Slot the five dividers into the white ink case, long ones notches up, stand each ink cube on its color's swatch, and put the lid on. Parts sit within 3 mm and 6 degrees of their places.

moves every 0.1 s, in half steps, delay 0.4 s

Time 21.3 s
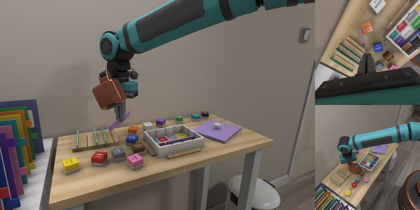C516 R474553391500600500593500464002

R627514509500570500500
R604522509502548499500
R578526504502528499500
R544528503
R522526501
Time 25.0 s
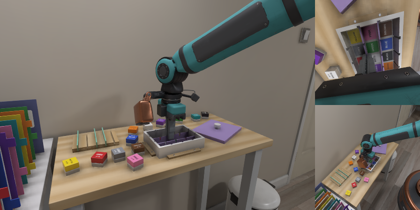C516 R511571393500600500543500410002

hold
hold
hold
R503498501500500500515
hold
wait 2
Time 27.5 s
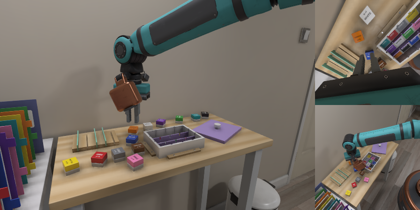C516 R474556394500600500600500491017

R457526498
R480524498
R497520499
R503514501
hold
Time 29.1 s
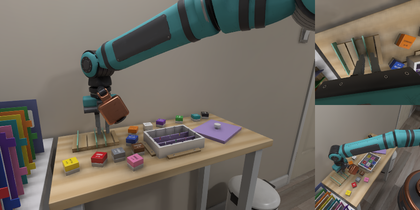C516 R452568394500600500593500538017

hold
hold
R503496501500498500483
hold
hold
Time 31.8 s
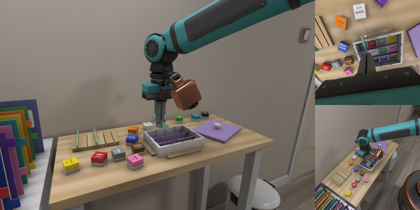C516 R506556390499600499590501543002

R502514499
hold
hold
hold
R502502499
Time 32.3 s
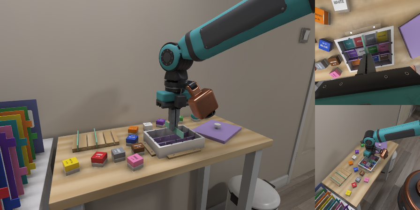C516 R513561389500600499590500543002

R502506499
R502512499
R502512499
R502510499
hold
R502504499503500501500
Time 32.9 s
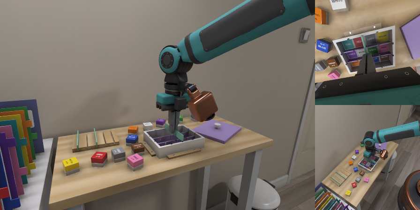C516 R513563389500600499590500543002

hold
hold
hold
R500502500
R497500499
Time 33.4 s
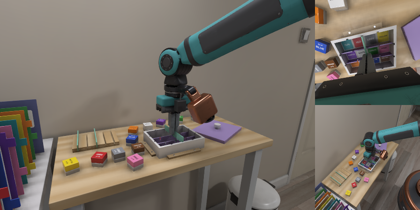C516 R513564389500600499590500543002

hold
hold
R502500499
R504500500
hold
hold
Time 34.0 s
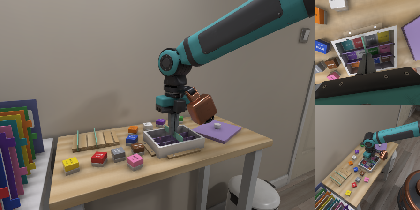C516 R512565389500600500590500543002

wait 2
R503502501
R502506499
R502512499
R502512499
R502512499
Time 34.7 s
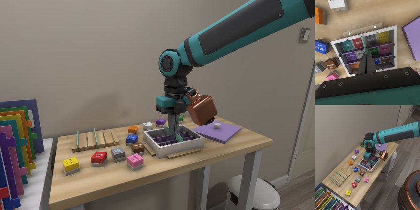C516 R513565389500600500590500543002

R502512499
R502512499
R502514499
R502512499
R502512499
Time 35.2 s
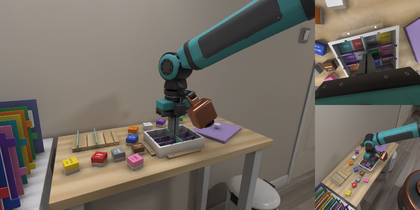C516 R513568389500600500590500543002

R502512499
R502512499
R502498499
hold
hold
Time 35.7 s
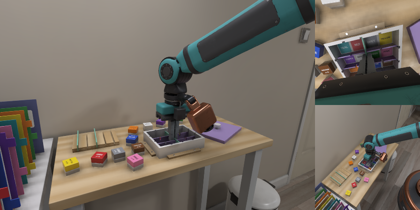C516 R513571389500600500590500543002

hold
hold
hold
R502498499500500500515
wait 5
R503474501
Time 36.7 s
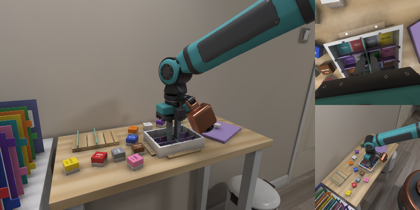C516 R513571389500600500590500543017

R497452499
R470432497
R436430495500502500500
R401444495
R381460493
R371474492500502500500
R367482490
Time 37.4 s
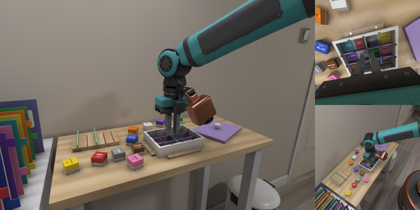C516 R511563389500600500590500543017

R365488491499504503500
R367492493
R367494493499504503500
R367498493
R367502493501502502500
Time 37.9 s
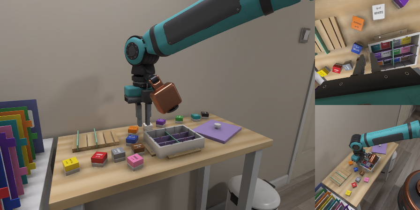C516 R485556388501600500591499542017

R368504492501502502500
R373508491
R381512493501502502500
R403520494
R427524495
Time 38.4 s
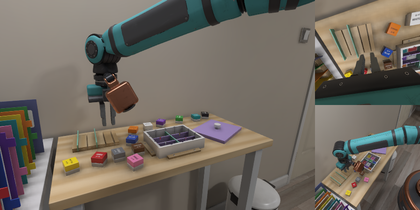C516 R454556387501600500592499539017

R458524497
R483522499
R497516499
R502512499
hold
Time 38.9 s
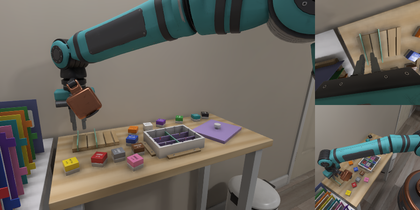C516 R434561385501600500592499538017

hold
hold
hold
R503510501
R503522501
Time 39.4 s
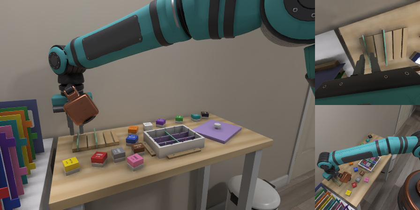C516 R433564385500600500592500539017

R503532501
R502530499
R502518499
hold
hold
hold
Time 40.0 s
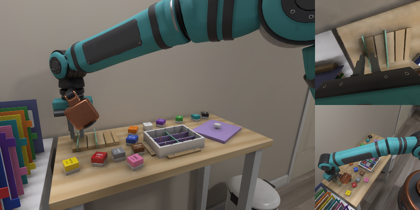C516 R433569386500600500592500539017

R503498501498500501483
hold
hold
hold
hold
R502496499
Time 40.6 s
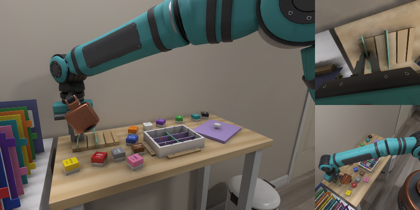C516 R433570385500600500592500539011

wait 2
R502488499
R502478499
R509454499
R521436499
R554428500
R587432501
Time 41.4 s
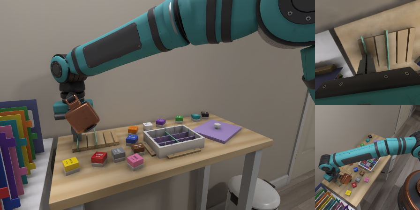C516 R433569386500600500592500539002

R618446501500498500500
R631460500
R637474498502496499500
R639484497
R640490499502496499500
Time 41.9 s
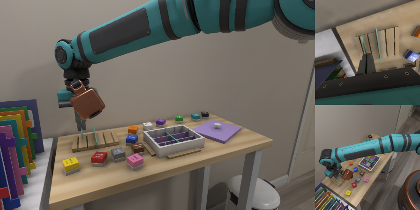C516 R442558386499600500592501539002

R639494497499496498500
R638498500
R637504498499498498500
R633510499500498500500
R623514498
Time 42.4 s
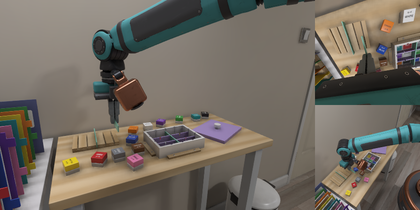C516 R470553385499600501591501541002

R598520499
R570526499
R538528500
R519526500
R506520499
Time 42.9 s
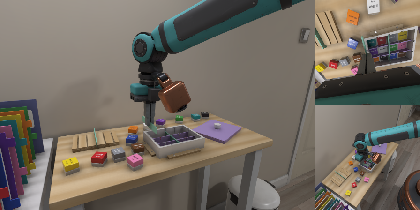C516 R498555385499600500590501543002

R502514499
hold
hold
R502498499
hold
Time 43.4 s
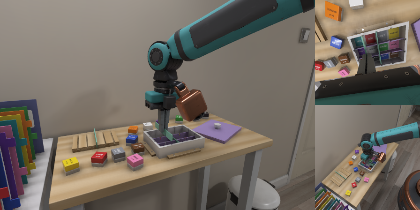C516 R504561385499600500590501543002

hold
R502502499
R503508501500498500500
R503512501
R503514501
hold
R502504499
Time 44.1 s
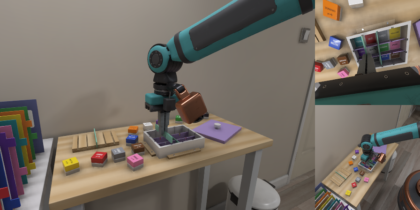C516 R504562385499600500590501543002

hold
hold
R499500498
hold
hold
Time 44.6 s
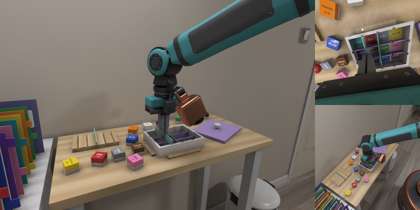C516 R504564385500600499590501544002

hold
hold
R504498500
R504500500
hold
hold
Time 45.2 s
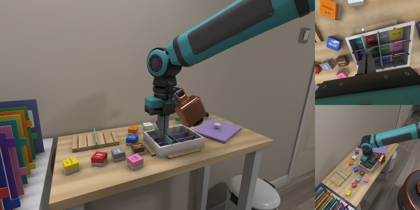C516 R504564385499600500590500543002

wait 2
R502502499
R502506499
R502510499
R502512499
R503512501
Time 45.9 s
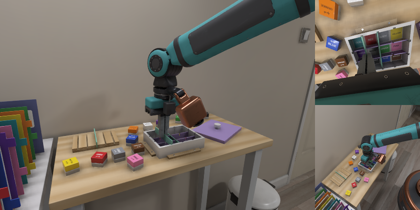C516 R504565385499600500590501543002

R503512501
R503512501
R502512499
R502512499
R502512499
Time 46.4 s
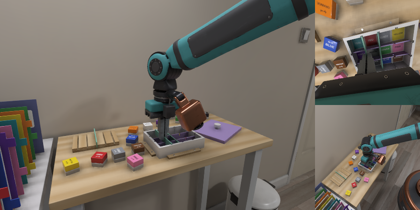C516 R504568385499600500590501544002

R502512499
R502512499
hold
R502498499
hold
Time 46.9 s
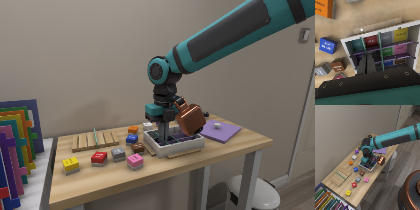C516 R504571385499600500590501544002

hold
hold
hold
hold
R502498499500500500515
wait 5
R502474499
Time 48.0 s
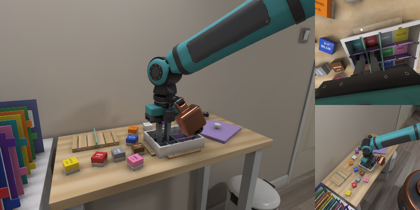C516 R504571385500600500590500544017

R496452500
R469430503500502500500
R436426506
R400440509
R380458510500502500500
R369476512500504500500
R365486512
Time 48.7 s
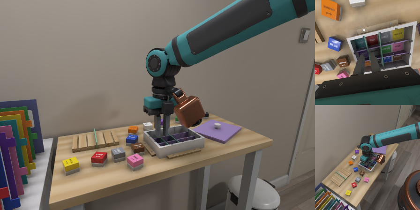C516 R500562385500600500590500543017

R365494512500504500500
R365500512501504502500
R369508512
R375514511499504503500
R398520509
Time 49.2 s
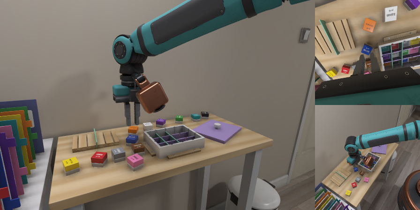C516 R473556388501600500591500541017

R424526506
R457526503
R482526502
R496518500
R503514501
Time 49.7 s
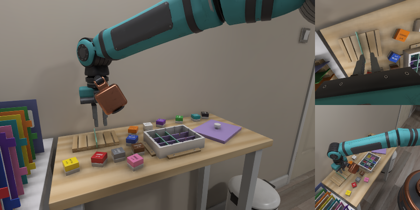C516 R449559391500600500592500538017

hold
hold
hold
hold
R502510499
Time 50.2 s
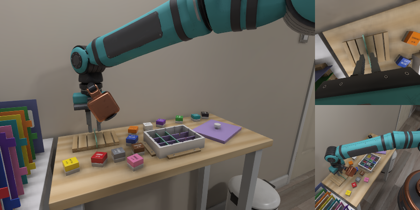C516 R446564391500600500592500539017

R502522499
R502530499
R503528501
R503518501
hold
hold
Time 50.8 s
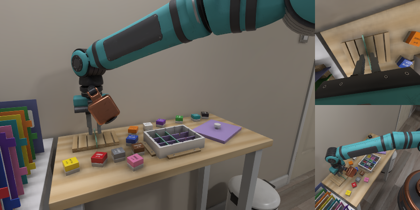C516 R446567391500600500592500539017

hold
R502496499500500500483
hold
hold
hold
hold
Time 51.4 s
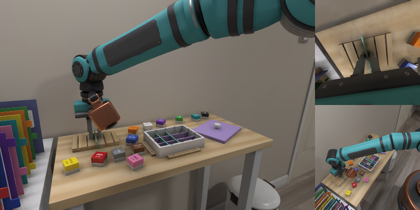C516 R446570391500600500592500539017

hold
R502488499
R504476500
R512452500
R524432502
R559426501
R595434503500498500500
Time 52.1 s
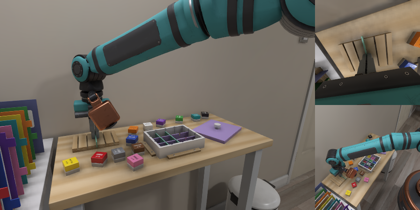C516 R446569391500600500592500539002

R626450503
R639464504502496499500
R641476505
R641484505501496497500
R644488506
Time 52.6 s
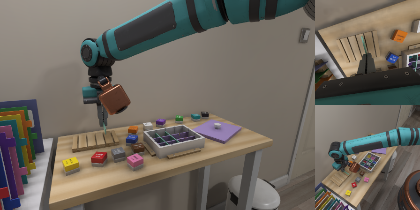C516 R459556391499600500592501539002

R644494506499496498500
R646498505
R643504504
R639508504500498500500
R629514503
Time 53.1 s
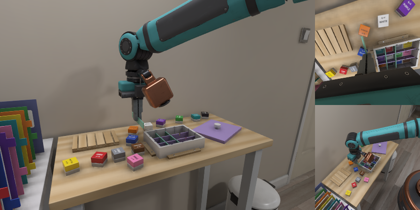C516 R488553392500600500591500542002

R605520504
R579526503501498497500
R546528502
R522528501
R506520499
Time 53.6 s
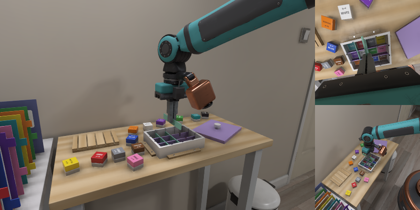C516 R516556393499600500590501543002

R502514499
hold
R502502499
hold
hold
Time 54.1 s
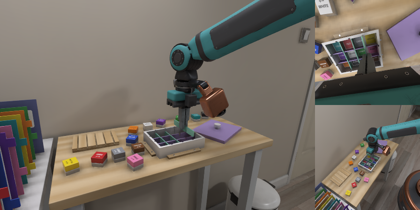C516 R522561393501600500590500544002

R502504499
R501508497
R501514497
R502514499
R502510499
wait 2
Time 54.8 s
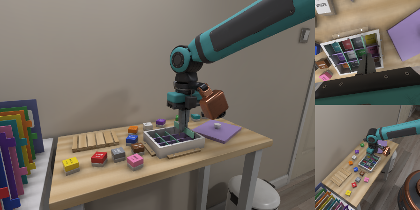C516 R522563393501600500590500544002

hold
R500498500
R500502500
R500508500
R502510499
R502512499
R502512499
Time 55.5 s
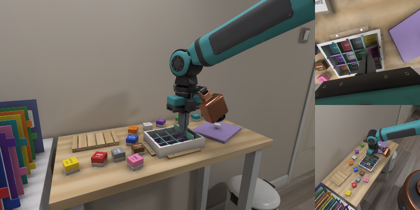C516 R522565393501600500590500544002

R502512499
R502512499
R502512499501502502500
R502512499
R502512499
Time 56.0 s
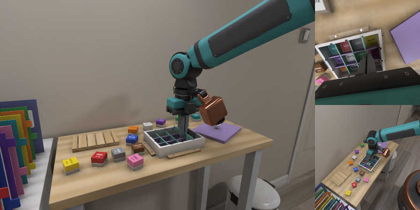C516 R522568393501600500590500544002

R502512499500500500500
R502512499
hold
R502498499
hold
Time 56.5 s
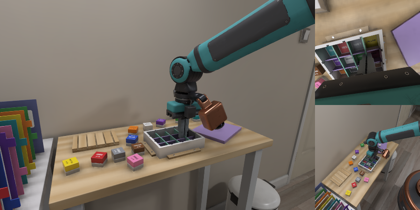C516 R522571393500600500590500543002

hold
hold
hold
hold
R502498499500500500515
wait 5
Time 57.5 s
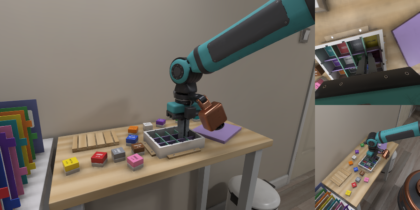C516 R522571393500600500590500543017

R502476499500500500521
R502452503
R506430529503508501500
R511426561504520502500
R515440597507536503500
R518458618509546504500
R523476629514556503500
R523488634515558502500
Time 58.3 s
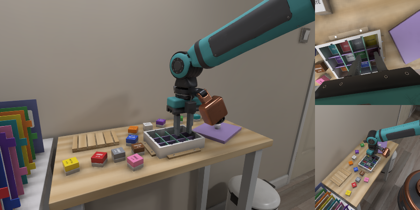C516 R522563396500600501591500541038

R524500631514558501500
R522508627514552501500
R518518611512540500500
R515524587509526499500
R510528555504514500500
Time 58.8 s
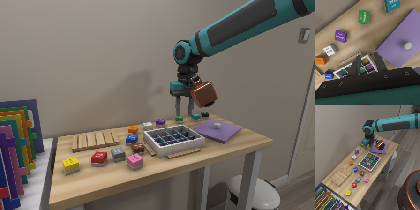C516 R526556421499600508600500507038

R505526527
R502520508
R500514500
hold
R500502500
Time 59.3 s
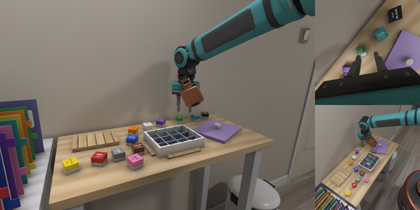C516 R529561440502599513599500483038

hold
hold
hold
hold
hold
